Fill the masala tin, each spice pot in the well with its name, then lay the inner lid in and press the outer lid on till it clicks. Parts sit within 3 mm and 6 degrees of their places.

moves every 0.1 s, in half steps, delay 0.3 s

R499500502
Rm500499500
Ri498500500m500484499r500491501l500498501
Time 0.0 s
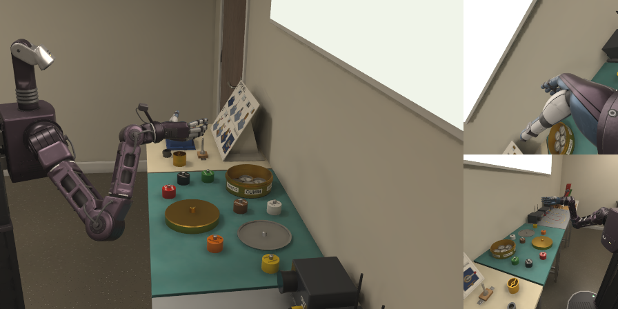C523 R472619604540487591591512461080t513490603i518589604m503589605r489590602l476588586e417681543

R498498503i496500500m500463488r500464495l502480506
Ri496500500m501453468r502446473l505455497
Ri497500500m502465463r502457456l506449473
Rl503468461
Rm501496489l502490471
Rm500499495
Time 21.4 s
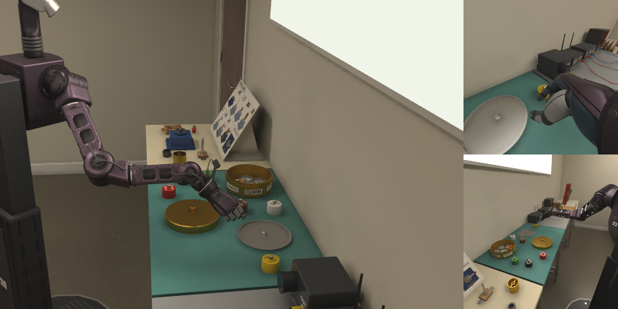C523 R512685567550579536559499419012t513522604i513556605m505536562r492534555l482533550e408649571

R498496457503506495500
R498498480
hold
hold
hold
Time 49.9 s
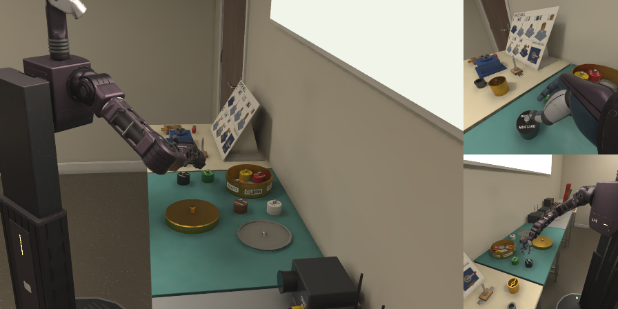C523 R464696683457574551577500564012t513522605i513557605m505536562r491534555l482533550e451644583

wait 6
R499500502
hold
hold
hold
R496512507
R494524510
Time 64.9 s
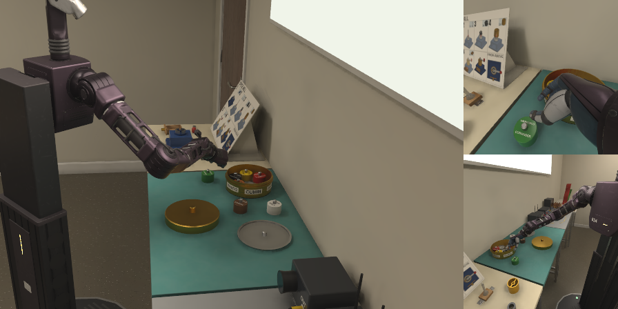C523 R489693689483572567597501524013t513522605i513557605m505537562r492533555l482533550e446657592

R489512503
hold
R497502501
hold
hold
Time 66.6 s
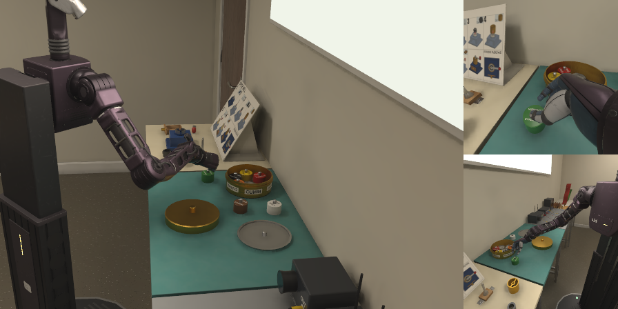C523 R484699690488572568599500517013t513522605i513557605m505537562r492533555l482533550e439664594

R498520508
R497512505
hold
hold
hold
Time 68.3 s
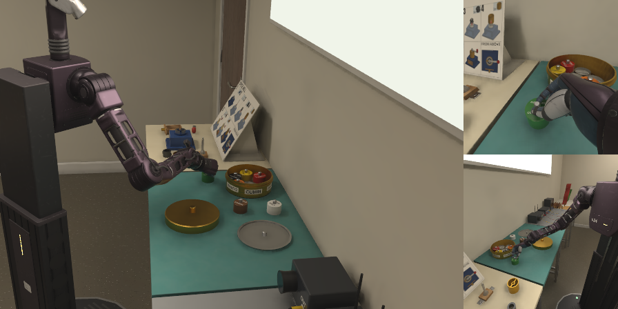C523 R483705692489572568599500516002t513529604i513551605m505537562r492534555l482533550e437667598

R500456500t501505499r500501498
R505430499e531470484
R514414497
R530422492
R539444489
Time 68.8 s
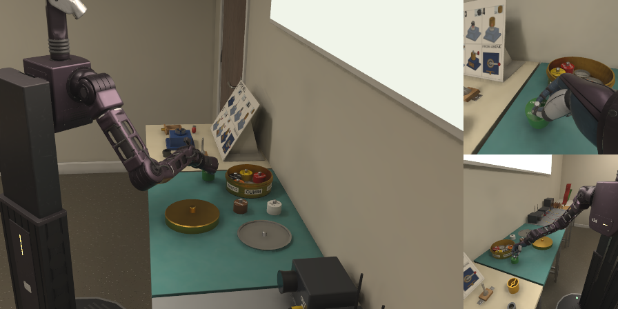C523 R484700692489572568599500516002t512530604i513551605m506537557r492534551l482533547e439664596

R531470491
hold
hold
R497498501
hold
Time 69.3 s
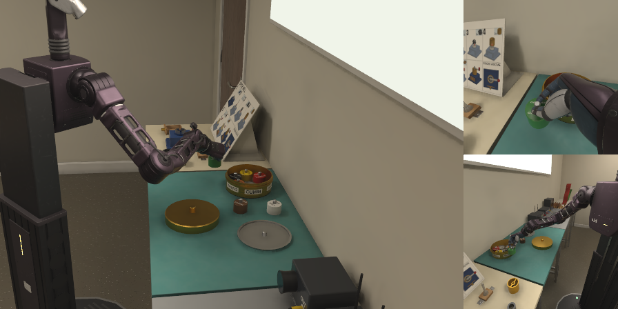C523 R490686690489572568599500516002t513530605i513551605m506537557r492534551l482533547e447657594

R508498498500508500500
R526494492500520500500
R539492489500532500500
R546490486500540500500
R549490485500544500500
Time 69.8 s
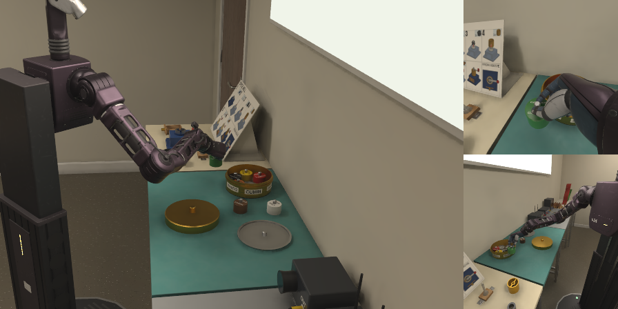C523 R492686690491572568599500513002t513530605i513551605m506537557r492534551l482533547e446658595

R550492486500544500500
R550496486500542500500
R552496487500542500500e498514546
R550496486500544500500e502510548
R550496486500544500500
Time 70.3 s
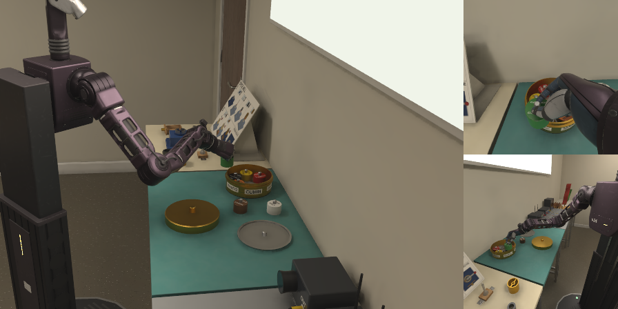C523 R504684686513572568598501480002t513530605i513551605m506537557r492534551l482533547e443664603

R550498486500542500500
R552498487500542500500
R552498487500542500500
R552500487500544500500
R549504488500544500500
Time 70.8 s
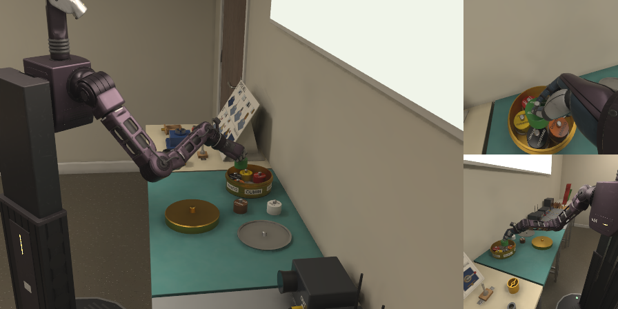C523 R518684682535572560585502448002t513530605i513551605m506537557r492534551l482533547e443666616

R549508488500542500500
R544510489500538500500
R538512490500532500500
R527512493498522499500
R517508494
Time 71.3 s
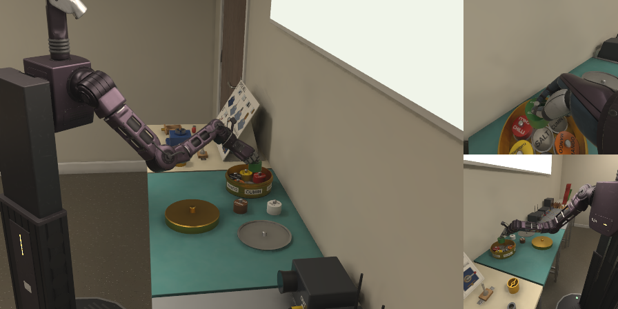C523 R531685678553572544562503422002t513530605i513551605m506537557r492534551l482533547e446663631

R508504495
hold
R498498499
R497498501t502505498i500495499l500501499
hold
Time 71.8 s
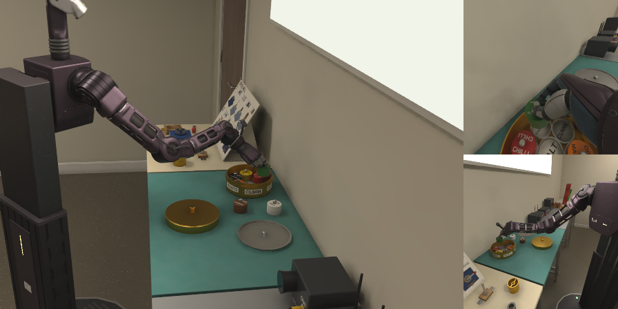C523 R537688677558573537552502414002t513530605i513551605m506537557r492534551l482533547e448661636

hold
hold
hold
R496496500
hold
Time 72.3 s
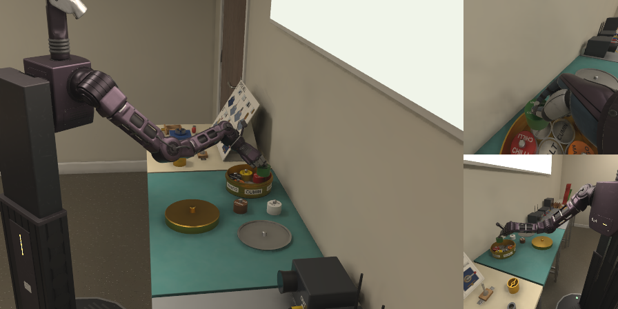C523 R537688677558573537552502414002t514530604i513551605m506537557r492534551l482534546e448661636

hold
hold
R497516498497500498500
R496536500491500495500
R495552501485500493500
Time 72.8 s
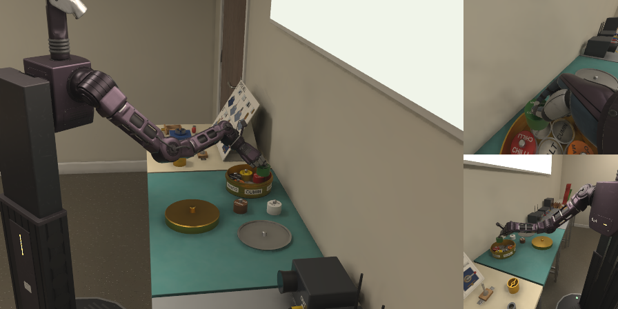C523 R537688677558573537552502414002t514530604i513551605m506537557r492534551l482534546e448661636

R496554502485500493500t500504499
R497550501
R497544501497500498500
R497532498
R496522500
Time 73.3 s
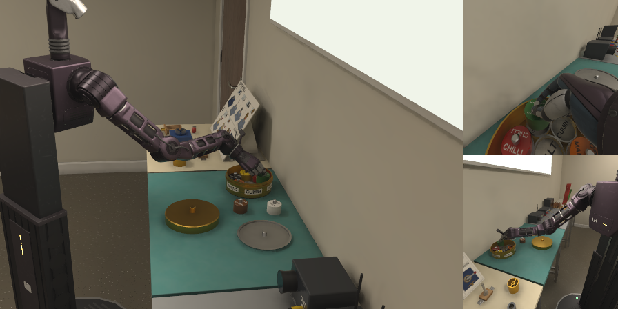C523 R537699677561573530552492415002t513530604i513551605m506537557r492534551l482534546e447661640

R496510500
hold
hold
hold
hold
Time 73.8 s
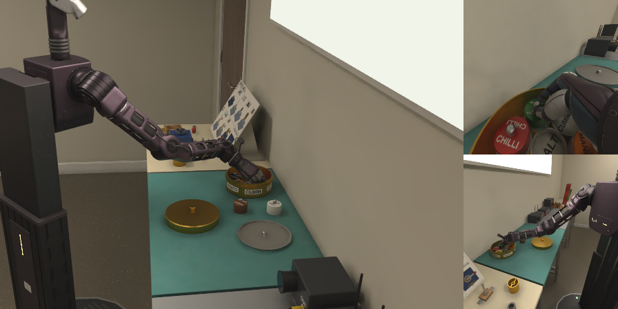C523 R537704677561573530552492415002t513530604i513551605m506537557r492534551l482534546e447661641

R497500501t500502499i500497499
Rt499500500i500499500
Rt500498500i500502500
R497498501t500496500i500504500
Rt500495500i500505500
Ri500503500
Rt500497500
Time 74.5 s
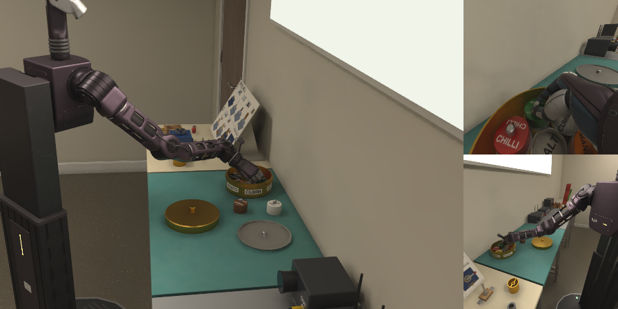C523 R537705677561573530552492415004t513528604i513553605m506537557r492534551l482534546e447661642

Rt500498500
R498486499t500498500
R498464499t500499500e506500483
R499446486500496500500t500499500m500500502r500500502l500500501
R505436461502488501500t499499500r500499502l500499502
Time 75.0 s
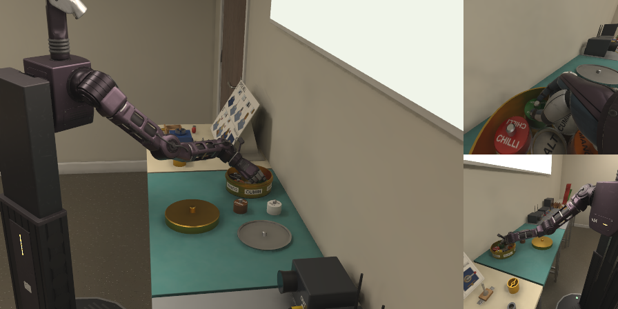C523 R537704677561573530552492415010t514524604i513556605m506537557r492534551l482534546e447661641

R510446429503480502500r500499503l500499503
R515468402505474503500m500500502l501499502
R516488388504470505500r500500502l501499502
R517496389504470505500m500500502l500500501e503482371
R515498397503472502500m500500502r500500501l500500501e504470384
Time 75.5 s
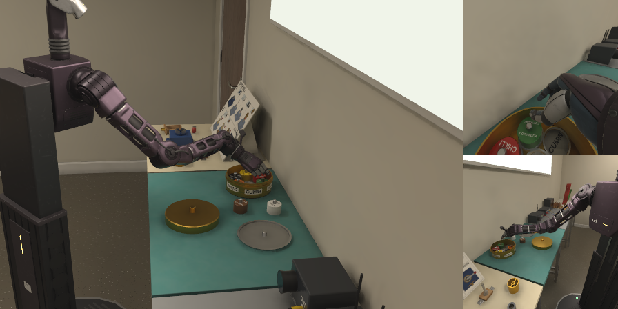C523 R539693665556573538561494421012t513522604i513557605m506537559r492533554l482533548e448663623

R513502408503476502500r500500501e503466402
R511506420503480502500e502466422
R511510432503482502500m500500501
R508512444503486502500
R507516457501490503500
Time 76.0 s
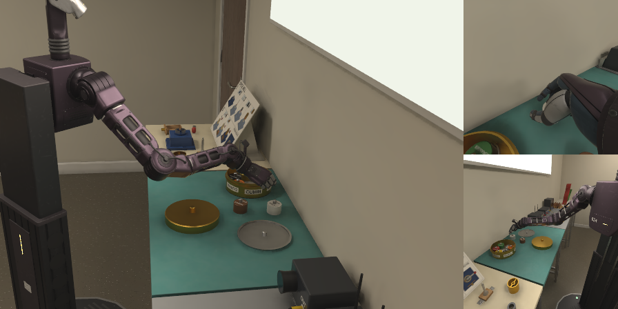C523 R542693642544573551577498436012t513522604i513557605m506537562r492533555l482533550e448657597

R504516470501494503500
R500514484
R498508492
hold
hold
